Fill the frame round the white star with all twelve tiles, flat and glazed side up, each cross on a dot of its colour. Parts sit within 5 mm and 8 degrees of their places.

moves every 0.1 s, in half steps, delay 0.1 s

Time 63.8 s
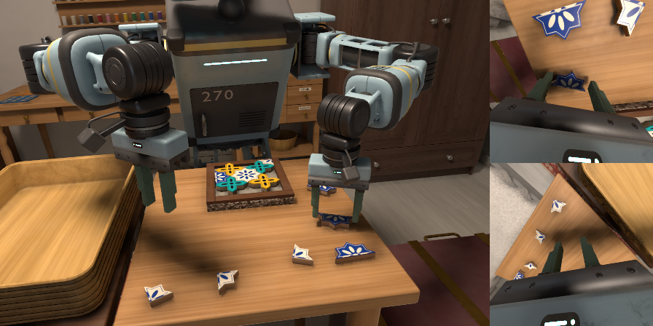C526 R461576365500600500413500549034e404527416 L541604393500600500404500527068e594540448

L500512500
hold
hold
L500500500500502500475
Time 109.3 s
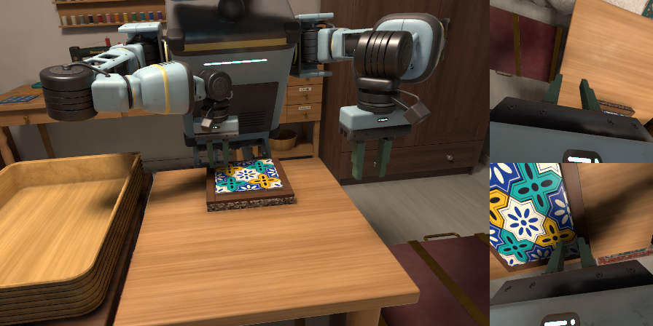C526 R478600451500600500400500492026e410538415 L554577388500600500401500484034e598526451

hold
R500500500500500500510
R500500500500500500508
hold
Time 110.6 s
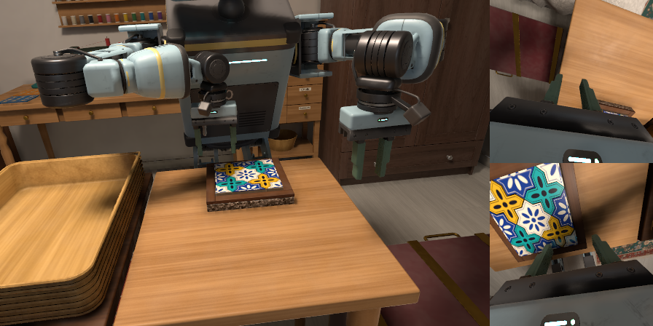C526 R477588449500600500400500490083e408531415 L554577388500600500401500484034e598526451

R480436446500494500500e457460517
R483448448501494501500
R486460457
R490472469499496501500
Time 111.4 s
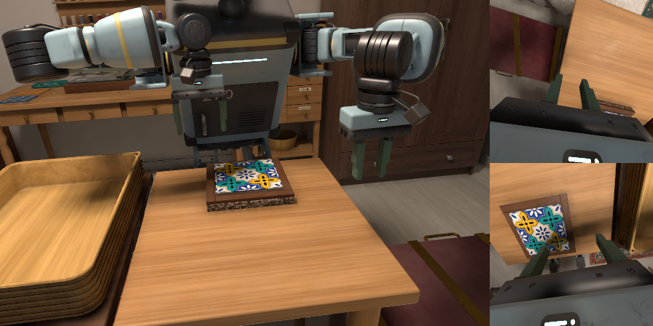C526 R471568433500600500401500484090e396521419 L554577388500600500401500484034e598526451

R500502500
hold
hold
hold
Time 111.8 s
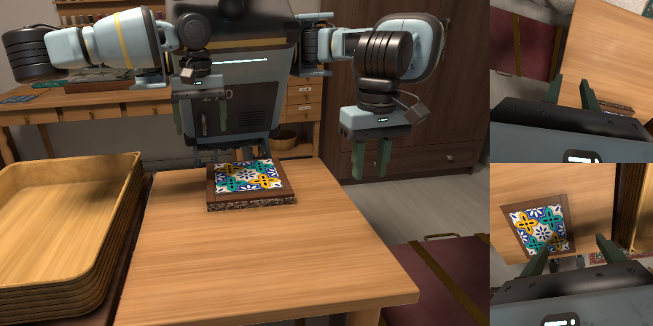C526 R471568433500600500401500483090e396521419 L554577388500600500401500484034e598526451

hold
hold
hold
hold
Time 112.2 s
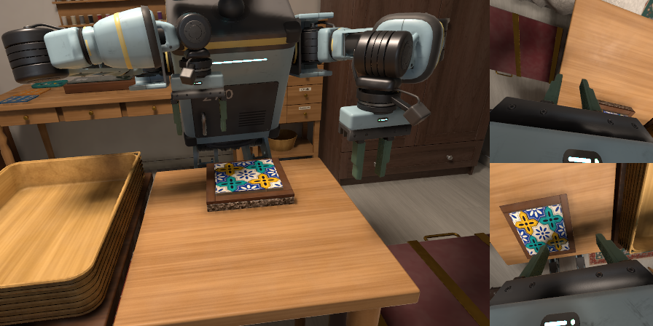C526 R471568433500600500401500483090e396521419 L554577388500600500401500484034e598526451

done
